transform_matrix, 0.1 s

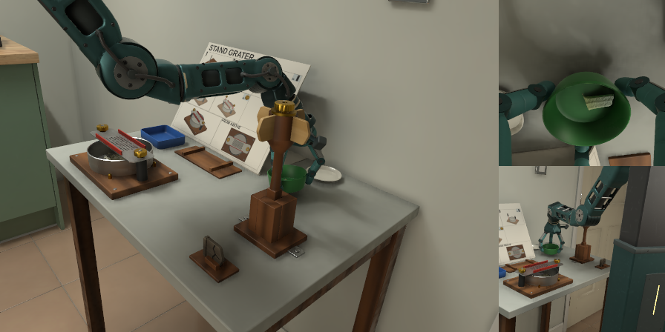R 606 48 40, 5 0 -100, -94 33 -5, 78, tips 0 -42 152, 43 25 152, -43 25 152. Base. Camera 261 -629 411, 31 85 -42, 95 -31 7
matrix: -0.332 -0.942 0.049 0.606 -0.943 0.333 0.005 0.048 -0.021 -0.045 -0.999 0.040; gripper: 0.078; thumb: 0.000 -0.042 0.152; index: 0.043 0.025 0.152; middle: -0.043 0.025 0.152
base: 0.000 0.000 0.000

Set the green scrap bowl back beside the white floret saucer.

matrix: -0.332 -0.942 0.050 0.608 -0.943 0.332 0.005 0.047 -0.021 -0.045 -0.999 0.040; gripper: 0.063; thumb: 0.000 -0.035 0.151; index: 0.032 0.018 0.150; middle: -0.031 0.018 0.151
